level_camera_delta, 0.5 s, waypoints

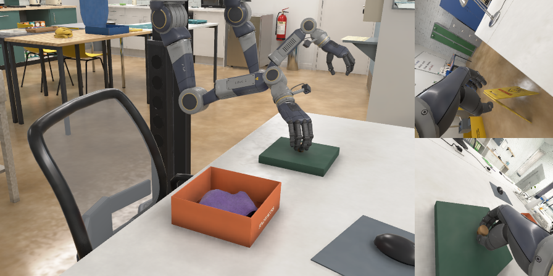R 299 460 1217, 8 98 -20, 37 -21 -90, 20, tips 15 29 124, 21 65 125, 4 64 125, -13 59 122, -28 61 109. L 567 331 1763, 29 94 16, -79 14 59, 46, tips 15 -17 124, 21 -77 126, 4 -77 125, -13 -78 122, -28 -80 109. Base. Camera 504, 1 34 94, 100 -2 0

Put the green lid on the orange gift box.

R499482499500500500485t501510498i500493498m500495499r500499500l501499500 L500500500500500500499t500501500i500500500m500500500r500500500l500500500 B500500500
